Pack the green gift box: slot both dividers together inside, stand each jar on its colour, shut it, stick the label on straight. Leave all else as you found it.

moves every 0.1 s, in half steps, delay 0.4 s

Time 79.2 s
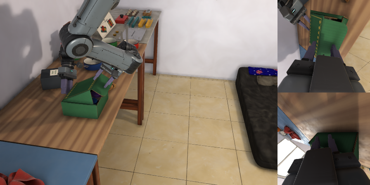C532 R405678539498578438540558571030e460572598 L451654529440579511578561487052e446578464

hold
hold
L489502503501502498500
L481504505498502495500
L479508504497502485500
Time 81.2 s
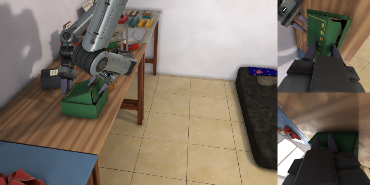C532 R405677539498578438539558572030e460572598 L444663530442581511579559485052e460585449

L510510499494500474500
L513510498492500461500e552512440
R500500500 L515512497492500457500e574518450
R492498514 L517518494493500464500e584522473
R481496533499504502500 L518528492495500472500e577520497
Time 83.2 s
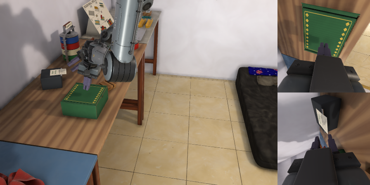C532 R399666595422536449534593514030e503580625 L432662529476597505595524481000e483592445

hold
hold
hold
hold
hold
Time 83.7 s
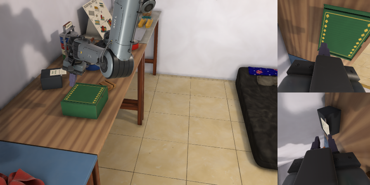C532 R399665601417530454530595508030e506582624 L417659530476597505595524482000e480592452

R498500499
R497498501
hold
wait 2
R488512493
R477524485
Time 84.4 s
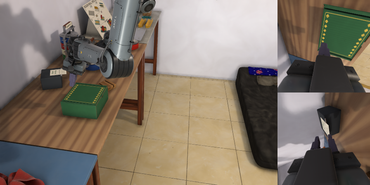C532 R399665601417530453530595508030e506582624 L418659530476597505595524482000e480592452

R466526479
R467524481
R470518483500502500500
R474512485
R485506489
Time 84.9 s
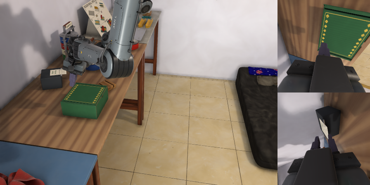C532 R395668599417530453530595508030e501583621 L418659530476597505595524482000e480592452

hold
hold
R502500501500500500470
hold
hold
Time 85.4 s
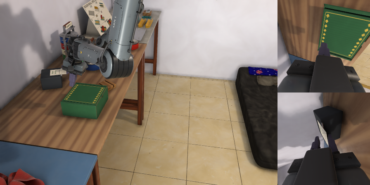C532 R389672595416530454530595508030e490584613 L417659530476597505595525482000e480592452

hold
hold
hold
hold
hold
R500496500
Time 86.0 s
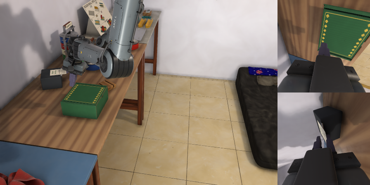C532 R389672595416530454530595508006e490584613 L418659530476597505595524482000e480592452

R503480502
R511460501
R529444489498502499500e583490553
R542436473498506499500e596488549
R556456449500510500500
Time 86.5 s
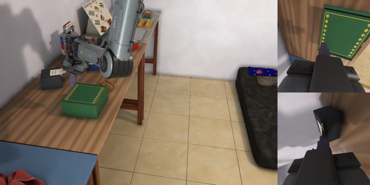C532 R389671595416530454530595508000e491584613 L418659530476597505595524482000e480592452

R564482430499512502500
R570496420499514502500
R570498420499516502500
R567498421500516500500
R566500418500514500500e557510452
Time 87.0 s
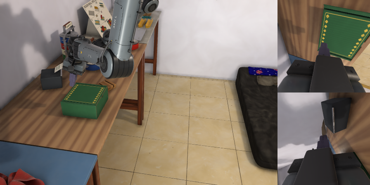C532 R400658587414530459531595506000e517583622 L418659530476597505595524482000e480592452

R563502416499516502500e550512443
R558504416499518502500e547512428
R554504411500518500500 L501500498
R551506409500518500500
R546506409500518500500
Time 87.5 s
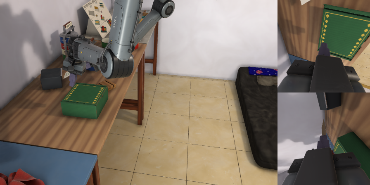C532 R417658567410530470531595502000e532586612 L418659530476597505595524482000e480592452

R544506412500518500500
R534506430500514500500
R524504454500510500500 L503498499
R513502477
hold
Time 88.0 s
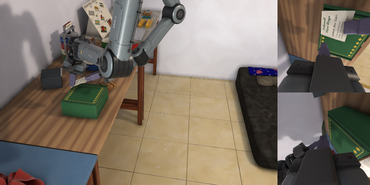C532 R432659543406530486531595496000e543588589 L418659530476597505595524482000e480592452

hold
hold
R502508501500502500500 L506510506498500499500
R505518503500504500500 L512522511
R503522502 L516528513
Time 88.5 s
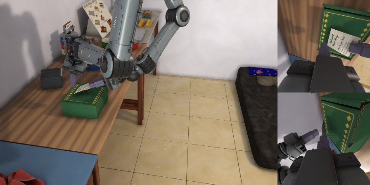C532 R438660531405530494530595494000e545588575 L418659530476597505595524482000e480592452

R501526503500502500500 L517528514
R499524502 L516528516
R500520500 L514528512
R500512500 L510526508
L503522502
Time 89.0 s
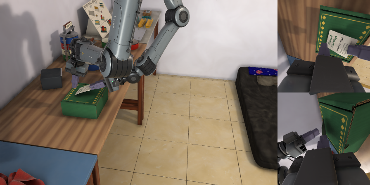C532 R439663532405530495530595493000e544588573 L420663532477597504595524481000e479592453

L502520501
L500518500
L500510500
hold
hold
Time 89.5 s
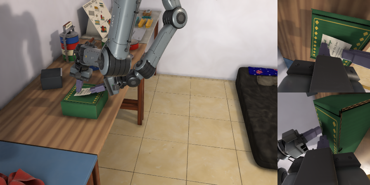C532 R439668532405530496530595493000e541589571 L423670534476597504595524481000e478592455

R503500499500500500512
hold
hold
hold
hold
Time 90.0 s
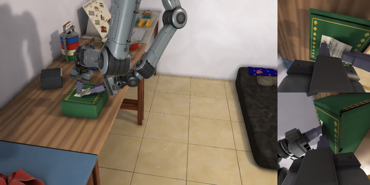C532 R439668532405530496530595493000e541589571 L423672534477597504595524481000e478592456

hold
R508498502
R524496502
R540490506e527492517
R549486516
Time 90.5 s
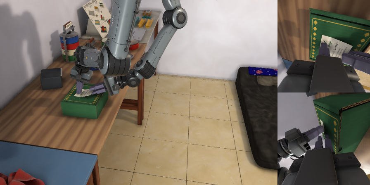C532 R439668532405530496530595493012e542589571 L423672534477597504595524481000e478592456

R552476534
R556464552
R556456563 L505496498
R554454567 L513482498
R548462557 L525480496
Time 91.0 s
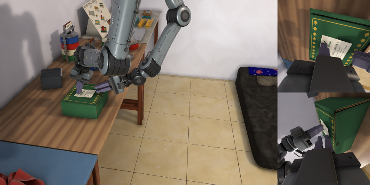C532 R447666534405530496530595493012e547587574 L423672534477597504595524481000e478592456

R535474540 L537496491
R519484524 L534512492
L519522495
R499498502 L505520498
hold
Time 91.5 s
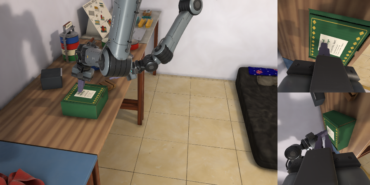C532 R462655550405531496531595494012e563577591 L426669534477597505595524481000e479592454

L505498498
L513484498
L525480496
L536494493
L534512492
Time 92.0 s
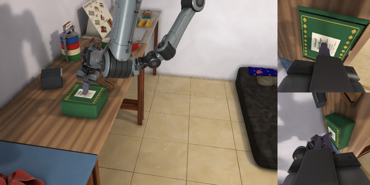C532 R464652552405530496530595493012e566575593 L431672533476597504595524481000e481592452

L521522496
L507518499
L500508500
hold
hold
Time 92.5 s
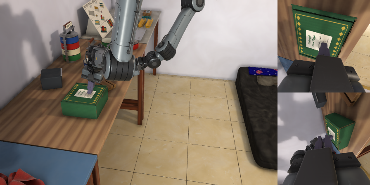C532 R464652552405530496530595493012e566575593 L438671531477597504595524481000e482592448

hold
R502500501
hold
R503500504
R501500503
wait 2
R500500500500500500540 L500488500
R500500500500500500540 L499468497500500500540
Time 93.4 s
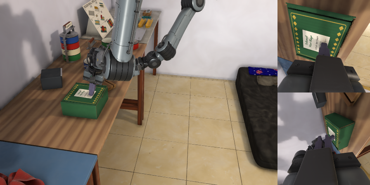C532 R464653553405530496530595493012e566575594 L439672531477597504595524481000e482592448

R500500500500500500540 L498446478502500501540
R500500500500500500540 L498434455500500500540
R501500498500500500540 L498436437500500500540
R500500500500500500540 L497446432500500500540
R501500498500500500540e495502504 L497462443500500500540
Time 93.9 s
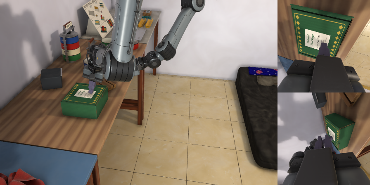C532 R464652553405530496530595494013e566575594 L439666529476597505595524481003e483592444

R500500500500500500538 L496474461500500500540
L498486483500500500529
L498496495
R500500500
hold
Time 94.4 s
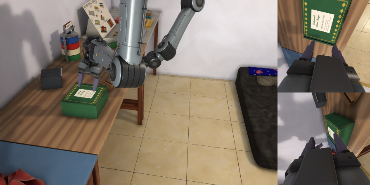C532 R464652552405530496530595493072e565575594 L439653515476597505595524482068e490589432

hold
hold
hold
hold
hold
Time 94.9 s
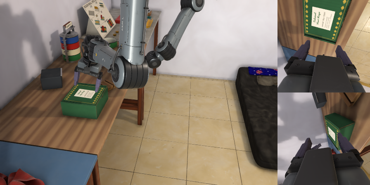C532 R464652553405530496530595494090e565575594 L438652513476597505595524481089e492589430

hold
hold
hold
hold
hold
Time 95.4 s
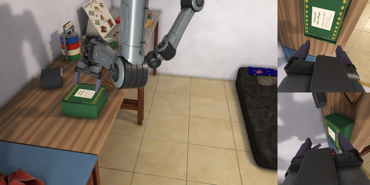C532 R464652553405530496530595494090e565575594 L438652513476597505595524482089e492589430

done
